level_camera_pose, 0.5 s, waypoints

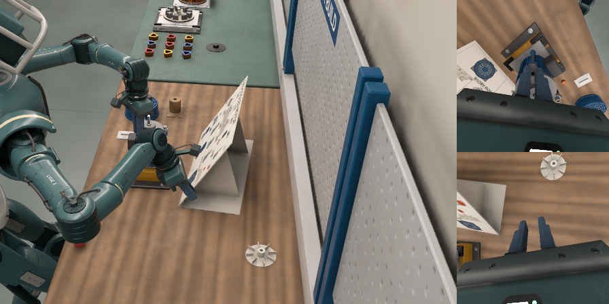R -44 1026 1260, 48 87 11, 22 0 -97, 20. L -223 1020 1550, 0 100 0, -62 0 79, 9. Base. Camera 1211, 3 57 82, 100 -6 0
R489757565548587511522500403020 L444755638500600500438500579009 B500500500

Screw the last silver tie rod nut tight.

L444755638500600500537500593000
